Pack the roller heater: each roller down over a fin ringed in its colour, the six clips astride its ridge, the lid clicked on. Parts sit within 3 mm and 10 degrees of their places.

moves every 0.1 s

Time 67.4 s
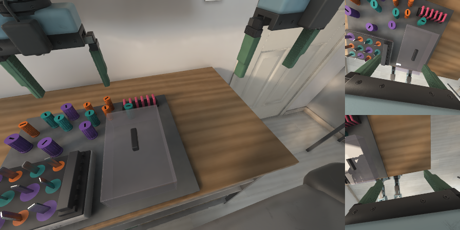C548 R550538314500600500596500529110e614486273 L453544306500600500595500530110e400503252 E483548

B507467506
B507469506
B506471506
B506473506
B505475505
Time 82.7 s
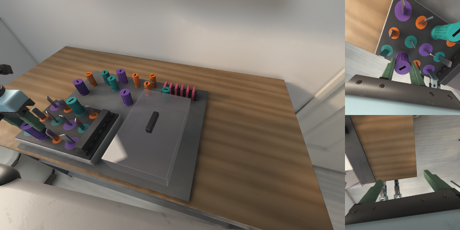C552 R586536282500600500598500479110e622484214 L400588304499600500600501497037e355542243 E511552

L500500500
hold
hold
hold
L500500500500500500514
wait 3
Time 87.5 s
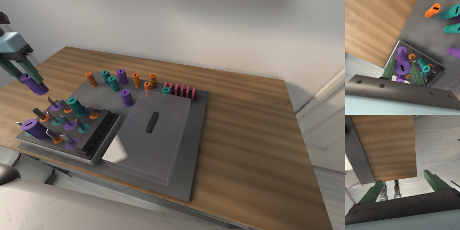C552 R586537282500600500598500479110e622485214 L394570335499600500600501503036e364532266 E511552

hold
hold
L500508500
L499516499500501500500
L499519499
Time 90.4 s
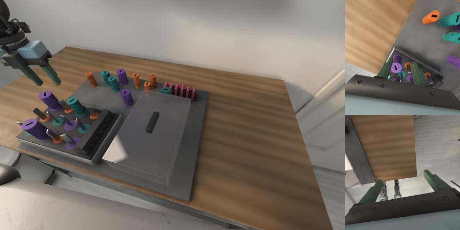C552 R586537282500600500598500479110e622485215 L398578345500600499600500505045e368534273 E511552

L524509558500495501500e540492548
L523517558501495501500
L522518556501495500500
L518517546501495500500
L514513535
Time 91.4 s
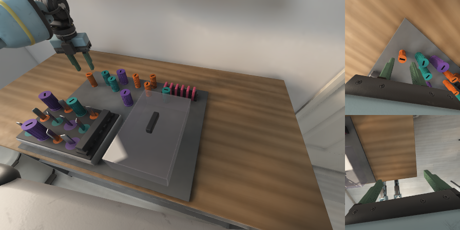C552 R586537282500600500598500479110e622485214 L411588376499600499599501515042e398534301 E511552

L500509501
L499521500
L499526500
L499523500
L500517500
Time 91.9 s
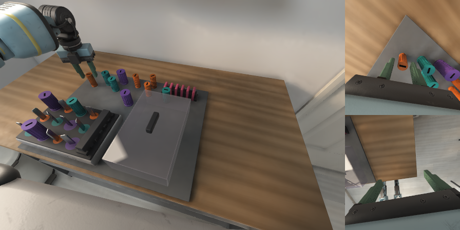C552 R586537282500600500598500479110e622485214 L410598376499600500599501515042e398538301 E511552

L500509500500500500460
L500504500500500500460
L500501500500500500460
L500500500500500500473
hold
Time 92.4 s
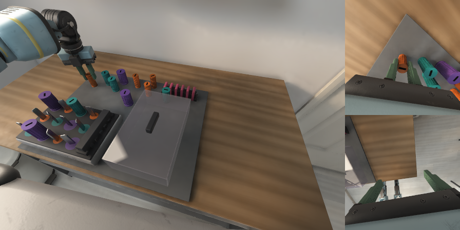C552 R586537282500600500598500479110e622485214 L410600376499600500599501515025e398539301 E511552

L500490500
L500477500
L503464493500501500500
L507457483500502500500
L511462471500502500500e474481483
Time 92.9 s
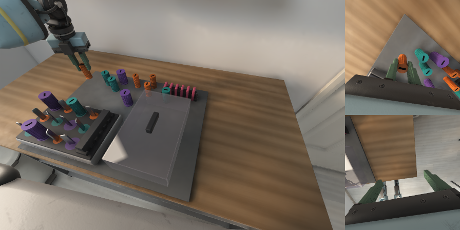C552 R586537282500600500598500479110e622485214 L412584372499600501599501513025e394534298 E511552

L515474461499503499500e471485477
L518481455499503499500e470493476
L519483450499504500500e473497477
L521481448499504500500e477494478
L521481447499504500500
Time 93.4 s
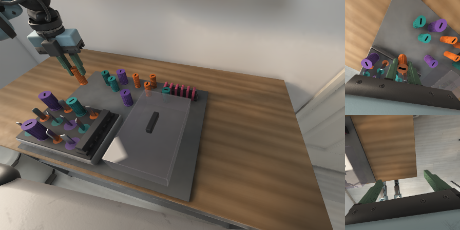C552 R586537282500600500598500479110e622485214 L423573347499600501600501507025e379529286 E511552

L521484448499504499500
L521491450498504499500
L518498456498503500500
L513504467499502500500
L508506479499502500500
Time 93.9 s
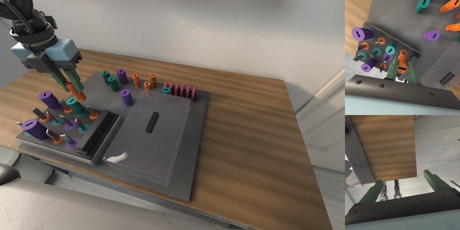C552 R586537282500600500598500479110e622485215 L431570325499600500600501501025e373529278 E511552

L504504491
hold
hold
hold
L501504502
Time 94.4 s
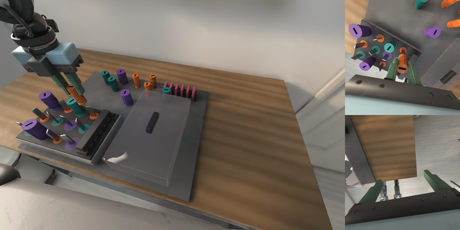C552 R586537282500600500598500479110e622485214 L432571324499600500600501500025e372529278 E511552

L502508503
L501511502500500499500
L500512501
L500513500
L500514500
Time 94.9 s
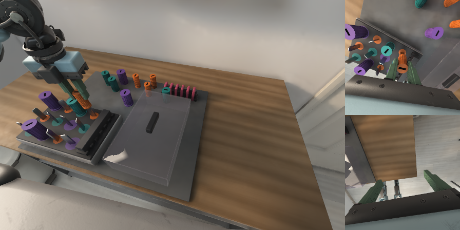C552 R586537282500600500598500479110e622485214 L432576324500600500600500500025e372531278 E511552

L500517500e499503499
L500521500e499503499
L500522500
L500521500
L500516501
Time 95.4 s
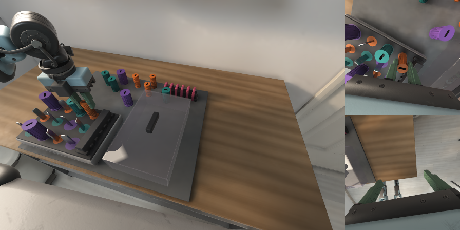C552 R586537282500600500598500479110e622485214 L432588324500600500600500500025e372534278 E511552

L501510500
L500504500
L500502500
hold
hold
L500500500
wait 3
L500500500500500500513
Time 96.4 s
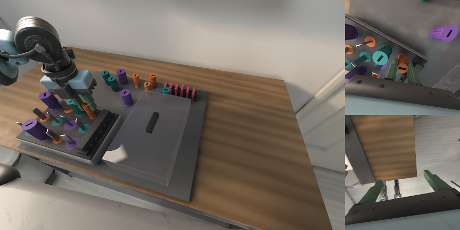C552 R586537282500600500598500479110e622485214 L432589324500600500600500500025e371535278 E511552

hold
hold
hold
L500494500
L500480501
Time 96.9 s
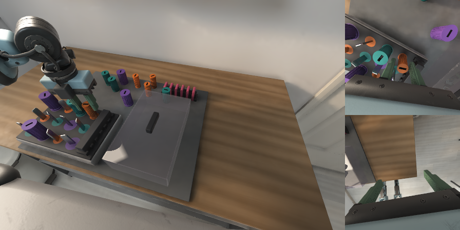C552 R586537282500600500598500479110e622485214 L432589324500600500600500500038e371534278 E511552

L501471510500501500510
L504475530500503500500
L506487549500504500500
L507503560500504500500e531496531
L507514563501505500500e536498532
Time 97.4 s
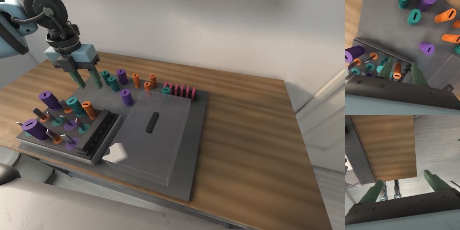C552 R586537282500600500598500479110e622484215 L434579339500600499600500496048e381531288 E511552

L507518563501505501500
L506518556501505501500
L505514544501504500500
L502510529
L501504514501501500500
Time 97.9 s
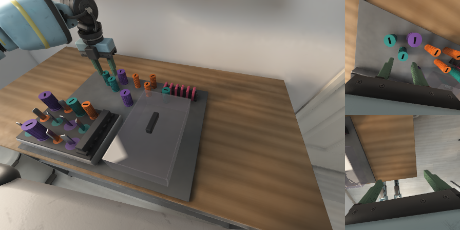C552 R586537282500600500598500479110e622485214 L437587367500600499599500488048e400533301 E511552

L500501504
hold
hold
L500513500
L500524500
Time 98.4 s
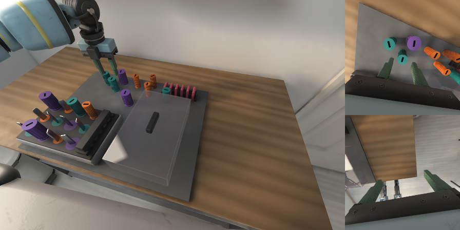C552 R586537282500600500598500479110e622485215 L437589369500600500599500487048e401534302 E511552

L499527500
L499521501501500500500
L500515500
L501508500500500500460
L501503500500500500460
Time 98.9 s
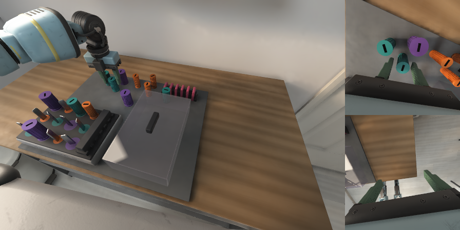C552 R586537282500600500598500479110e622485215 L437600369499600500599501487042e400539302 E511552

L500500500500500500460
L499500500500500500469
L500497500
L500486500
L500471498
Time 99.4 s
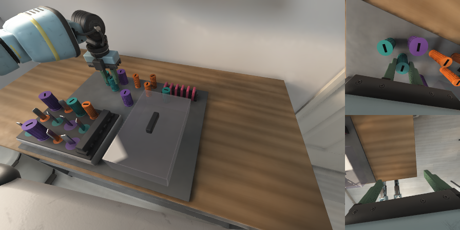C552 R586537282500600500598500479110e622485214 L437597369500600500599500487031e400538302 E511552

L498459488500497500500
L497454477500495500500e481478488
L494461463500492500500e472481480
L492469451499489500500e465485474
L491475444499488500500
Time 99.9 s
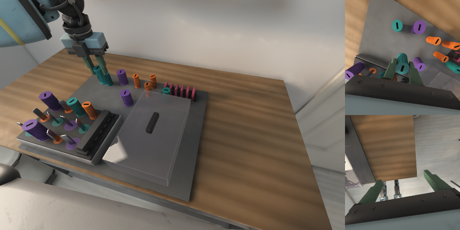C552 R586537282500600500598500479110e622485214 L435577354499600501600501499031e388528293 E511552

L491475444499489500500
L492480443499489500500
L491487442498488500500
L491495442498488500500
L492502445499489500500
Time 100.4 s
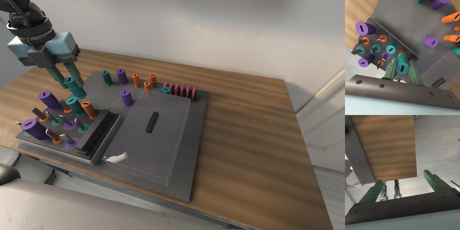C552 R586537282500600500598500479110e622485214 L430568324499600501598501520031e372528277 E511552

L494507458499492500500e481506475
L496510472499495500500e487504482
L498507486499497500500
hold
hold
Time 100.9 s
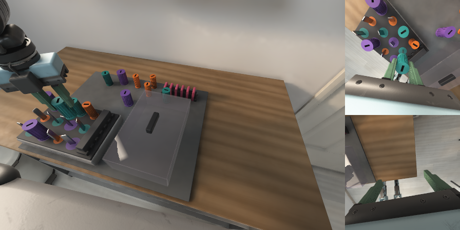C552 R586537282500600500598500479110e622485215 L429571311499600500596501529031e366531270 E511552

L500500500
L500502500
L501508500
L501515500500499500500
L501517500
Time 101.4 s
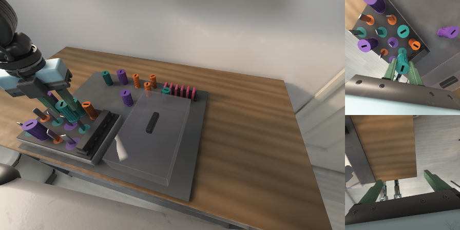C552 R586537282500600500598500479110e622485215 L429576311499600500596501530031e366532269 E511552

L500516501
L500518500
L500521500
L500523500
L500522500
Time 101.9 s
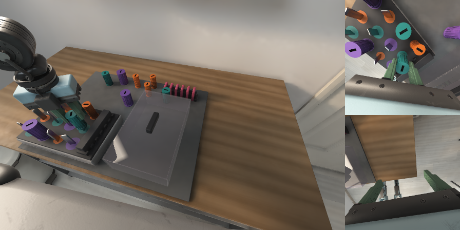C552 R586537282500600500598500479110e622485215 L429587311499600500596501530031e365535269 E511552

L500516500
L500509500
L500503500
L500502500
hold
hold
L500500500
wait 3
L500500500500500500514
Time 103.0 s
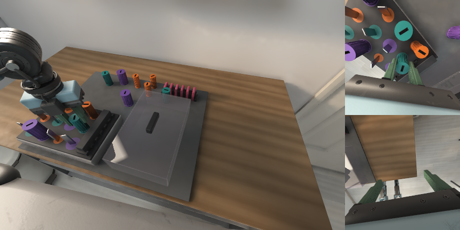C552 R586537282500600500598500479110e622485215 L429590311499600500596501530031e365536269 E511552

hold
hold
hold
L500496500
L500484500
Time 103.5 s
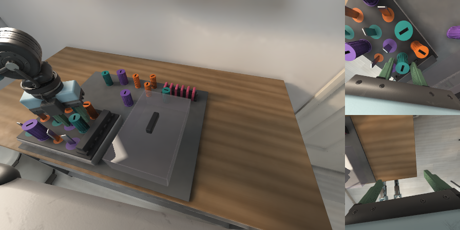C552 R586537282500600500598500479110e622485215 L429589311499600500596501530045e365536269 E511552

L504474505499497500510
L512471517500490500500
L521478529500483500500
L529490539500477500500
L533502544500473500500e535491539
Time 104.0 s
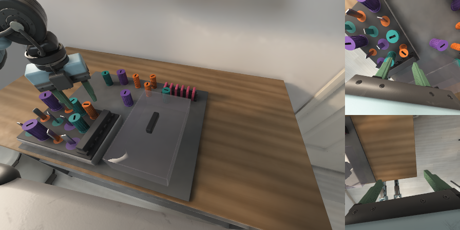C552 R586537282500600500598500479110e622485215 L437578322499600500586501551055e374532280 E511552

L534507546500471500500e538491537
L532509546501472500500
L531513543501473500500
L526517536501476500500
L517519524501483500500
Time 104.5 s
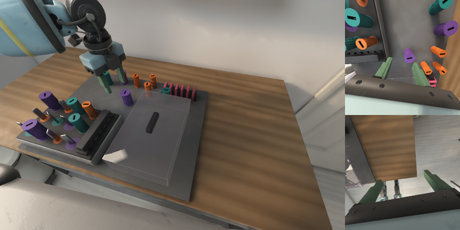C552 R586537282500600500598500479110e622485214 L453583345499600499551501586055e394530298 E511552

L508517512501489500500
L502510504
hold
hold
hold
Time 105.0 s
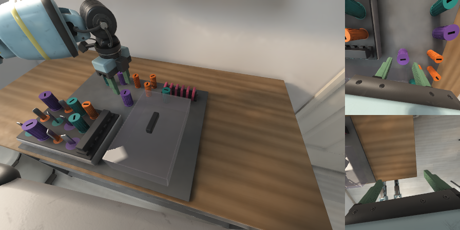C552 R586537282500600500598500479110e622485215 L456588348499600500543501590055e397532300 E511552

L501512501
L501524501
L500527501
L500521501
L500514500
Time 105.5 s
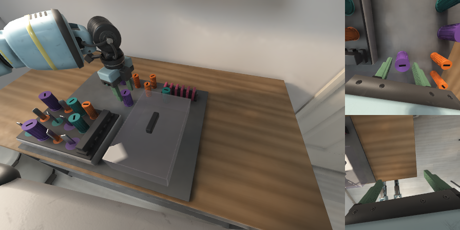C552 R586537282500600500598500479110e622485214 L456598348499600500543501590055e397537300 E511552

L500508500500500500460
L500503500500500499460
L500500500500500499460
L500499500500500500463
L500497500
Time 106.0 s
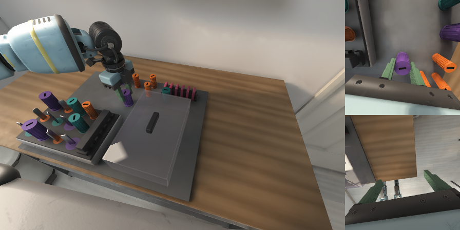C552 R586537282500600500598500479110e622485214 L456600348499600500543500590037e397538300 E511552

L500487500
L500473500e500484499
L500457500
L499447498500501500500
L494449489500508500500
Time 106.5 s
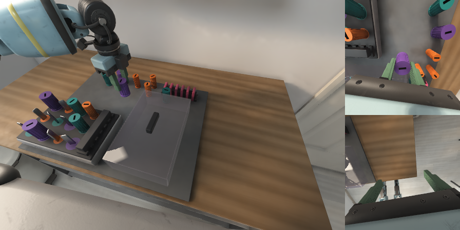C552 R586537282500600500598500479110e622485215 L456583348499600500543500590037e397530299 E511552

L487456478500516500500
L478471465499524500500
L472484456499530501500
L470492452499533501500e462502469
L470495450499533500500e463504466
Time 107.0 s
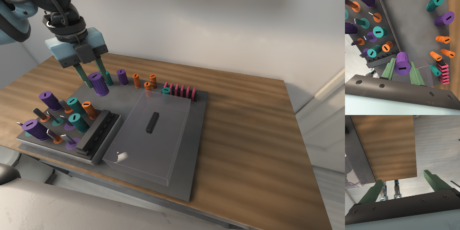C552 R586537282500600500598500479110e622485215 L444568330499600500578500562037e382526288 E511552

L469498449499533500500e464508463
L469500450499533500500e467509461
L470503452499532500500
L473504456499530500500
L480508466499524501500
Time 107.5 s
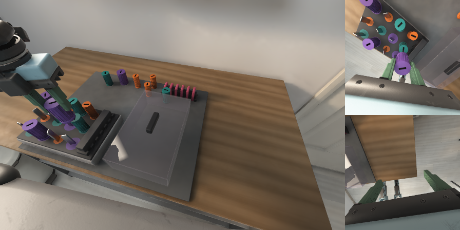C552 R586538282500600500598500479110e622485215 L429569304500600500600500508037e364532267 E511552

L487510477499517501500
L494507489499509500500
hold
L500501500
hold
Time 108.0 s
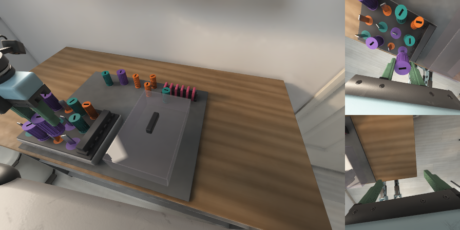C552 R586537282500600500598500479110e622485215 L425571298499600499600501492037e361534261 E511552

hold
hold
L500508500
L500516499
L500518499
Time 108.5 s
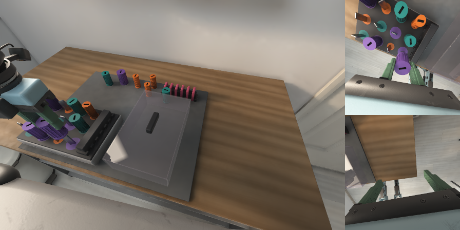C552 R586537282500600500598500479110e622485215 L425576298499600499600501492037e361535260 E511552

L501516500
L501518500
L500521500
L500522500
L500521500
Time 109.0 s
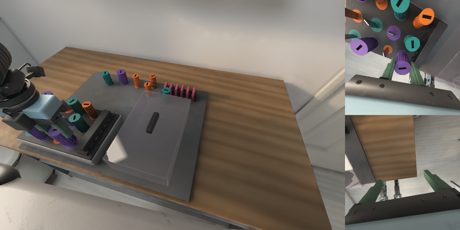C552 R586537282500600500598500479110e622485215 L425587298499600499600501492037e360538259 E511552

L500516500
L500509500
L500504500
hold
L500502500500499500500
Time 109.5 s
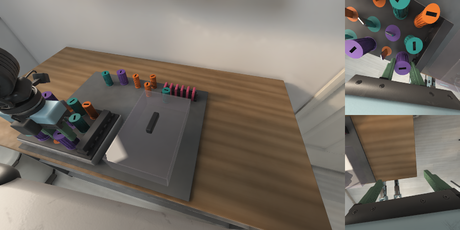C552 R586537282500600500598500479110e622485215 L425590298499600500600501492037e360539258 E511552

hold
L500502500500500500500
hold
L500500500
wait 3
L500500500500500500514
hold
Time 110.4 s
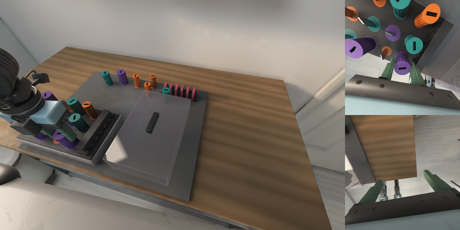C552 R586537282500600500598500479110e622485215 L425590298499600500600501492046e360539258 E511552

hold
hold
L500499500
L500488500
L501473502500500500492
L508469517
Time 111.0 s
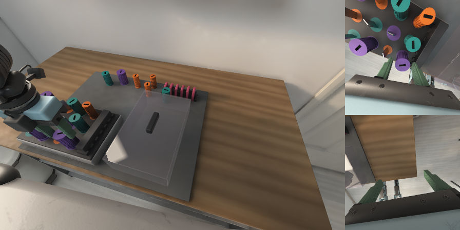C552 R586537282500600500598500479110e622485215 L425586298499600500600501493050e360538259 E511552

L517475536500499501500
L524487550500498501500
L527498557500498500500e531492548
L528503560500498500500e535493546
L528504560501498500500e538494543
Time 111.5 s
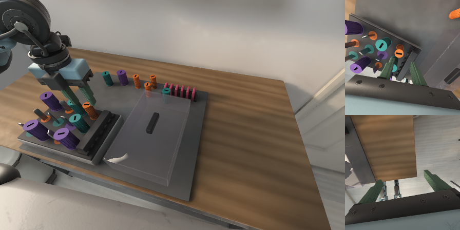C552 R586538282500600500598500479110e622485215 L437579324499600499600501495043e375534282 E511552

L529506560501498500500e541497539
L528506560501498500500e545498537
L528506561501498500500e548500534
L528507560e552500531
L526508555501499500500
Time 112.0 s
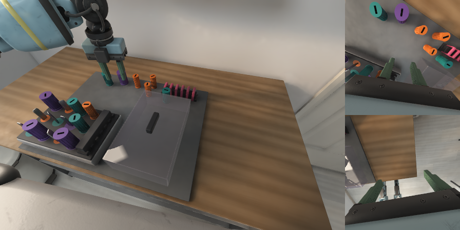C552 R586538282500600500598500479110e622485215 L453581355499600498600501499043e400533301 E511552

L523507550502498500500
L518509542
L513515531501499500500
L507517519501499500500
L502511508
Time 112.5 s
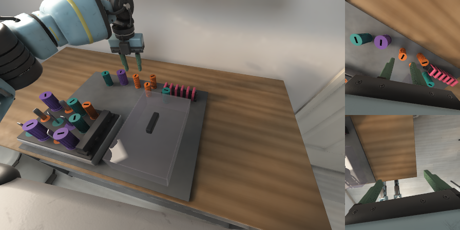C552 R586538282500600500598500479110e622485215 L461587374499600499600501501043e422535309 E511552

hold
hold
L500500501
hold
hold
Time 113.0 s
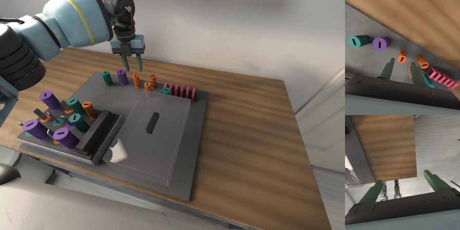C552 R586538282500600500598500479110e622485215 L462588375499600500600501501043e423536309 E511552

L499512500
L499524500
L499527500
L500522500
L500514500
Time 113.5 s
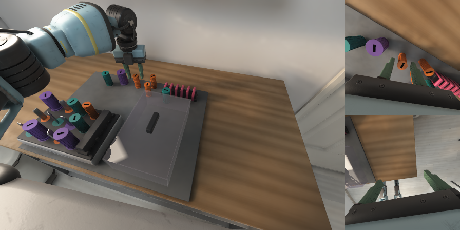C552 R586538282500600500598500479110e622485215 L461598375499600499600501501043e422541309 E511552

L500507500500500500460
L500503500500500500460
L500501500500500500460
hold
L500498500
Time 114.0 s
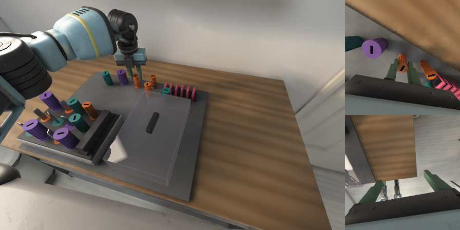C552 R586538282500600500598500479110e622485215 L461600375499600500600501501025e423542309 E511552

L500486500
L498471498
L490459492
L480458485500501500500
L466467475
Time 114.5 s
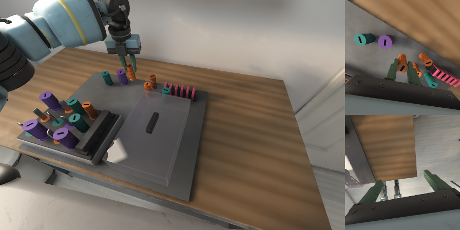C552 R586538282500600500598500479110e622485215 L457585372499600500600501501025e416534307 E511552

L456480467
L451486464
L451487463499501500500e447495470
L452487463e451496467
L452487463499501500500e456498464
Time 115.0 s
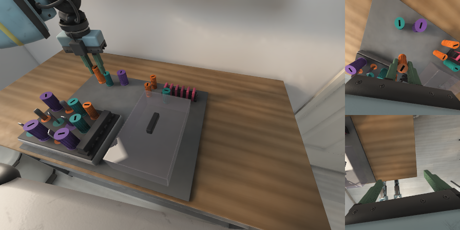C552 R586538282500600500598500479110e622485215 L433576354499600501600501500025e387532293 E511552

L451488464499501500500
L450487464
L451487464499501500500
L451490464
L452495465
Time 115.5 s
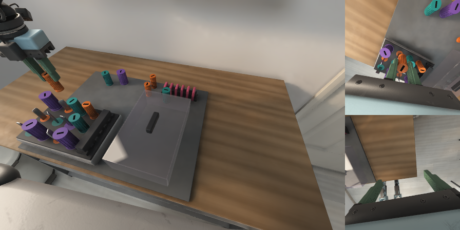C552 R586537282500600500598500479110e622485214 L407568334499600500600501498025e367533271 E511552

L455500467500501500500
L465506474
L477510483
L489508492499500501500
hold
